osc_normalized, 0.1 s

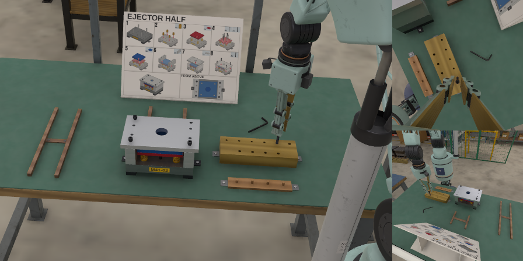R 648 77 109, 0 0 -100, 77 -64 0, 22. Base. Camera -533 551 1069, 77 -14 -63, -14 -99 5

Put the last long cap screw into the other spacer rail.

[0.001, 0.002, -0.002, 0.000, 0.000, 0.000, 0.75, 0.000, 0.000, 0.000]
